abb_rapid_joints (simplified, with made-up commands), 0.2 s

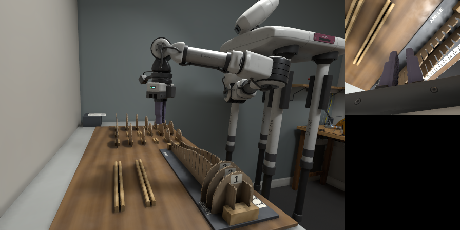R joints -75 101 81 97 78 98 17, 702 227 178, -1 0 -100, -64 -77 0, 14. Torso joints 614. Base. Camera 842 786 286, -31 -94 -16, -95 30 5
MoveAbsJ [-75.5,100.9,81.1,96.7,78.0,97.8,17.2], v10, fine, tool0;
g_MoveTo 13.7;
Set_torso [613.9];
Set_base [0.0,0.0,0.0];

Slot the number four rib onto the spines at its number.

MoveAbsJ [-67.1,100.2,81.7,95.9,78.7,96.9,24.8], v400, fine, tool0;
Set_base [0.0,-0.1,0.0];
